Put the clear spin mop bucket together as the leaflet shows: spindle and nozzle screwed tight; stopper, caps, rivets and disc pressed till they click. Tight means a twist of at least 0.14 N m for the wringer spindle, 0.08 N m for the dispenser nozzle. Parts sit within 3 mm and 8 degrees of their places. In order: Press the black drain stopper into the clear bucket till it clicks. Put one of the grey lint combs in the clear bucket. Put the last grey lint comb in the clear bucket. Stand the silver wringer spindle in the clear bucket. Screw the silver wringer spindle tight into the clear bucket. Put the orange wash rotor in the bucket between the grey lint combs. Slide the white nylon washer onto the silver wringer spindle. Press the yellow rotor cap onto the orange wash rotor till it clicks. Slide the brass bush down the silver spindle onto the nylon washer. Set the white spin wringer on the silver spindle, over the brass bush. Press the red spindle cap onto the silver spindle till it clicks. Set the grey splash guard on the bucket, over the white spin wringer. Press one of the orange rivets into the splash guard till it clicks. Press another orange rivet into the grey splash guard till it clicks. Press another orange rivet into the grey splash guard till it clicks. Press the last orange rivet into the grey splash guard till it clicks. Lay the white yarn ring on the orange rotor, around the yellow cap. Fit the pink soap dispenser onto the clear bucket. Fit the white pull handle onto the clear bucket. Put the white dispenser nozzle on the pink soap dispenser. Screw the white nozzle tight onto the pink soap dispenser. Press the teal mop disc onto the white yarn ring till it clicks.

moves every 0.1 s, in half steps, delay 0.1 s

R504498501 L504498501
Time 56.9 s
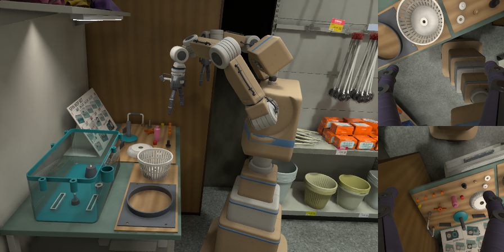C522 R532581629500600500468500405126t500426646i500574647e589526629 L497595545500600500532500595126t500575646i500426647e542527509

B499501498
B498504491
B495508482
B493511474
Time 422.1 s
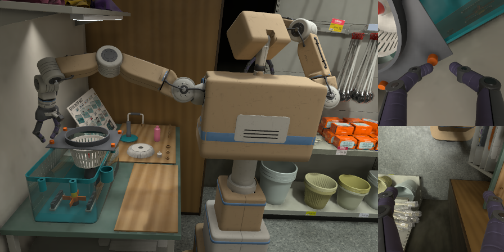C522 R599561601500600500400500494126t500426646i500574647e624504548 L371622497484598513454504411024t500521646i500480647e435543503

L504516498
L504518498
L503518497
L501506496i500497503
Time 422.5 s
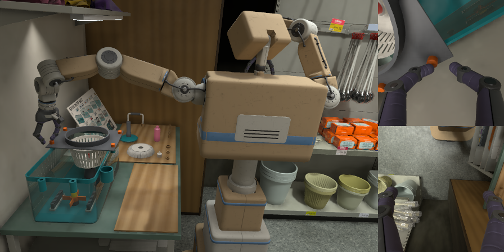C522 R600561602500600500400500494126t500426646i500574647e624504548 L372624498484598513454504411022t500521646i500483644e435544502

L501484493i500496504
L501470493i500496504
L503472497
Li500501499
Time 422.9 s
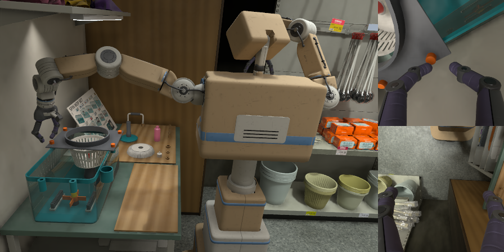C522 R598561601501600500400500494126t500426646i500574647e624504547 L371621497484598513454504411026t500521646i500479648e435543501

hold
hold
L501478498
L501462498e498508483
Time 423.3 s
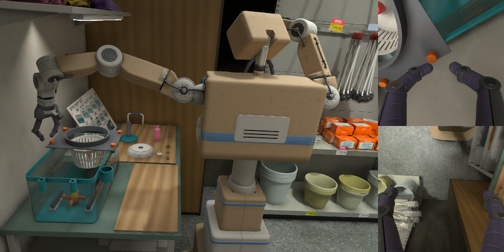C522 R599561602500600500400500494126t500426646i500574647e624504548 L371620497484598513454504411024t500521646i500480647e436542502

L504466498e497512487
L508488499e496514492
hold
hold
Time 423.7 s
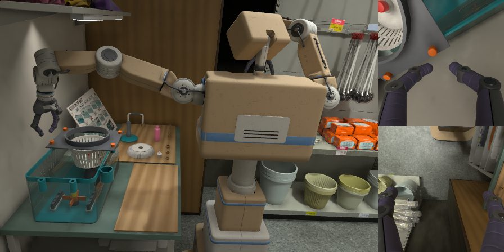C522 R599561601500600500400500494126t500426646i500574647e624504548 L371615497484598512454504411024t500521646i500480647e436543500

L524492512501518498500t500506500i500494500e503488518
L548488527501536498500t500517500i500482500e507472545
L568488540500554497500t500517500e515466567
L580494550499562494500e521466566
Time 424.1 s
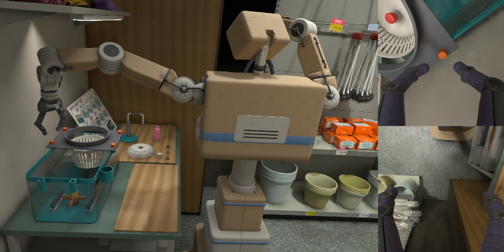C522 R599561601500600500400500494126t500426646i500574647e624504548 L377614501487598515440505420045t500531646i500470647e436540505

L585496554499568494500e524464562
L585498551498568493500e528466557
L583496550498568493500e532468555
L583496553498570493500e536468553
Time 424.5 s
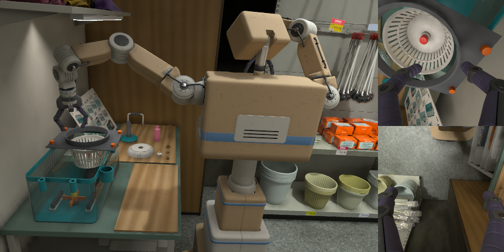C522 R599561601500600500400500494126t500426646i500574647e624504547 L394614513499598517410506458060t500539646i500462647e442532520

L582496554497570495500e542466556
L586496555497570495500e550466556
L585496554495568496500e553476562
L582498554495568496500e554494570
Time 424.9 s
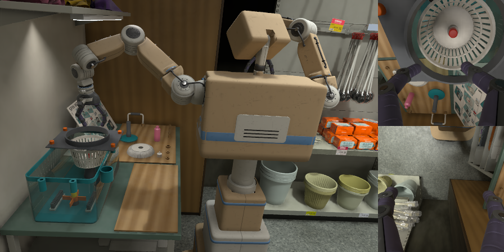C522 R599561602500600500400500494126t500426646i500574647e624504548 L411614525509599513401509507060t500539646i500462647e451524532

L575504559494568498500e556506574
L573510565494568498500e561504568
L568516569494568498500e562510564
L562522572496568499500e560522565
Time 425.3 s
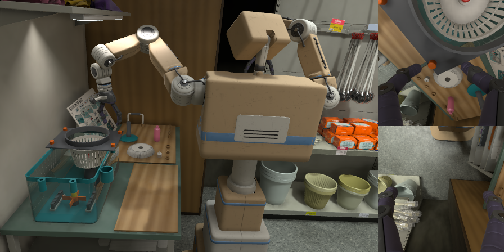C522 R599561602500600500400500494126t500426646i500574647e624504547 L427616538515599502416511553060t500539646i500462647e464524548

L553530574494568501500e557534563
L544536575494568501500
L537540577496566502500
L536544579497568503500
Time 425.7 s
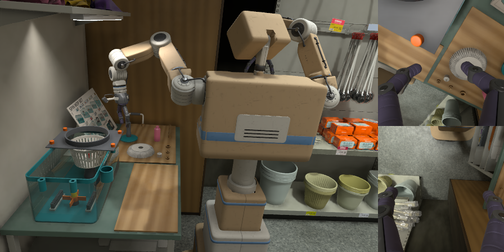C522 R599561602500600500400500494126t500426646i500574647e624504547 L437623554513599490452514587060t500539646i500462647e477530562

L533550574497566503500
L531558567497566503500
L527568556499566504500
L521576543501566506500
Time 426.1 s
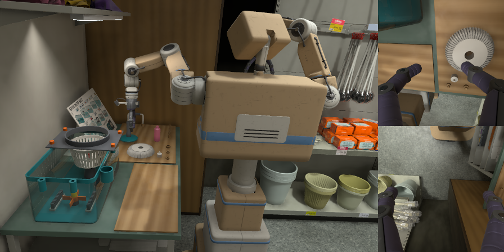C522 R599561602500600500400500494126t500426646i500574647e624504547 L443636570504598483499517599060t500539646i500462647e488541571

L514582530501566506500
L510586519501564506500
L506578508501550506500
L504564501502536504500
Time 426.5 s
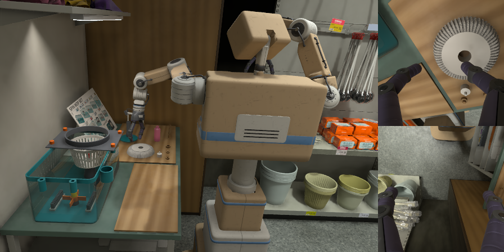C522 R599561602500600500400500494126t500426646i500574647e624504547 L445654576493598483543519588060t500539646i500462647e497558576

L501536498502520501500
L500508497502506501500
hold
L503496497
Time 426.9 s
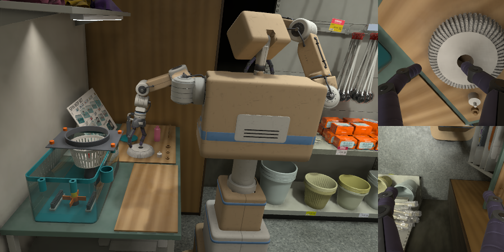C522 R599561601500600500400500494126t500426646i500574647e624504547 L445661576490598484554519582060t500539646i500462647e499565577

L503498497
L501512496
L501526493
L502532494
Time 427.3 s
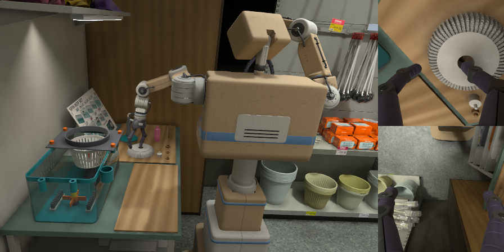C522 R599561602500600500400500494126t500426646i500574647e624504547 L445663576490598484553519582060t500539646i500462647e499566577

L501528498
L501520498
L503512497
L503504497
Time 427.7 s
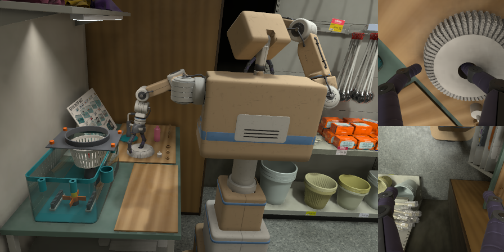C522 R599561602500600500400500494126t500426646i500574647e624504547 L445669576490598484553519582060t500539646i500462647e497571576

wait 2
L501496498
Lt500502500
hold
L503494497
Lt500502500
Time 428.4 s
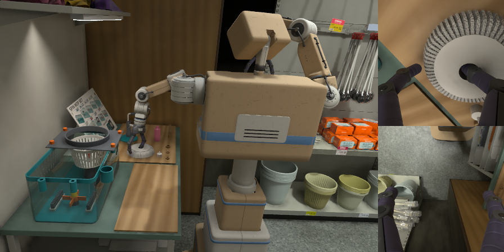C522 R599561602500600500400500494126t500426646i500574647e624504547 L445670576490598484553519582060t500538646i500462647e497571576

hold
Lt500501500
hold
Lt500495500i500505500
hold
Lt500495500i500505500
Lt500495500i500505500
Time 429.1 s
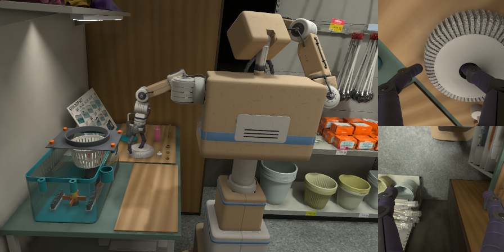C522 R599561602500600500400500494126t500426646i500574647e624504547 L445669576490598484553519582054t500536646i500465647e498571576

Lt500499500i500505500
Lt500501500i500505500
Lt500496499i500506499
Lt500488498i500513497
Lt500482496i500521494
Li500522493
L501484498t500483495i500524492
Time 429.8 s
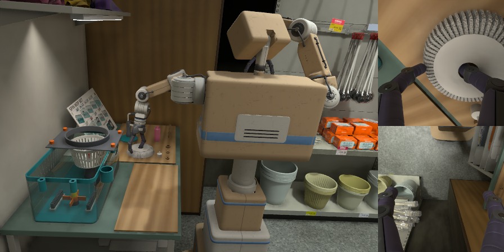C522 R599561602500600500400500494126t500426646i500574647e624504547 L445669576490598484553519582046t500532646i500470647e498571576

L501458498500498500500
L503432497500494500500i500524493
L503416497500492500500
L503408500500490500500
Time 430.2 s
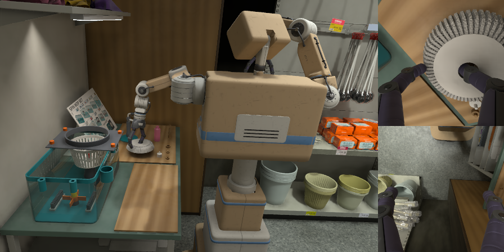C522 R599561602500600500400500494126t500426646i500574647e624504547 L445660575490598484551519584045t500532646i500470646e499566577

L501402498500490500500
L501402498500490500500
L501402498500490500500
L499404494497490500500
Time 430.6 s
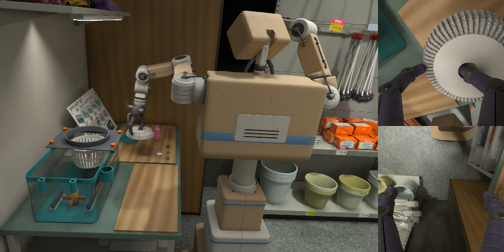C522 R599561602500600500400500494126t500426646i500574647e624504547 L445640576491598484545518587045t500532646i500470646e501553576

L496404489497488500500
L488406477500488500500e486428476
L479416462500490500500e477426471
L469432446498490499500
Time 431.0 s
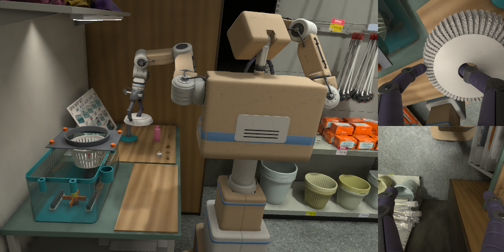C522 R599561602500600500400500494126t500426646i500574647e624504547 L443621573492598483538519591045t500532646i500470646e501540572

L461450434498490499500
L453468425500490500500
L451480424500490500500
L451486421500490500500
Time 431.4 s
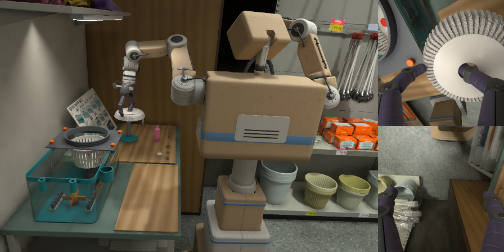C522 R599561602500600500400500494126t500426646i500574647e624504547 L434612559493598483531518593045t500532646i500470646e494531568

L451488421499490502500
L451488421499490502500
L451490421500490500500
L451490418500488500500
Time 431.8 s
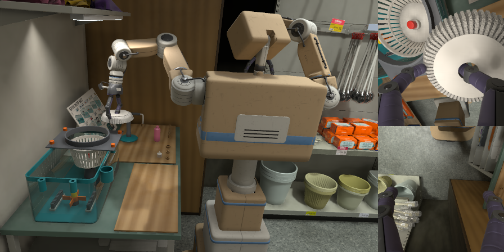C522 R599561602500600500400500494126t500426646i500574647e624504547 L424611542495598482524519595045t500532646i500470646e482531564

L452490417499488502500
L456490418499490502500
L460490416499490502500e445492457
L467490414500490500500
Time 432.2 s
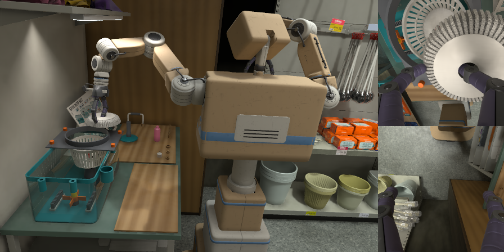C522 R599561601500600500400500494126t500426646i500574647e624504547 L413609525497598482517519597045t500532646i500470646e469530557

L474492409502490501500
L481492407500490503500
L488494407499490502500
L495494405499490502500
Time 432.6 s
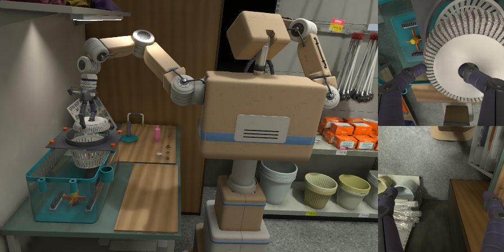C522 R599561601500600500400500494126t500426646i500574647e624504547 L408608506498598482509518598045t500532646i500470646e458529547

L499496406500490500500
L502496406500490500500
L505498403500490500500
L503500404499490502500
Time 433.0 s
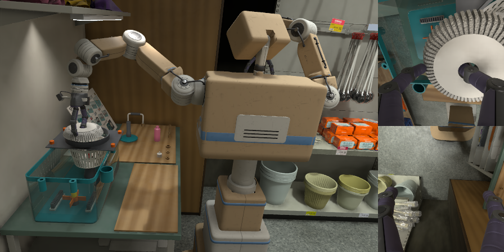C522 R599561601500600500400500494126t500426646i500574647e624504547 L408608486499598482502518598045t500532646i500470646e450529536

L504508407499490502500
L503522412500490500500
L502540422500490500500
L502560437499490502500
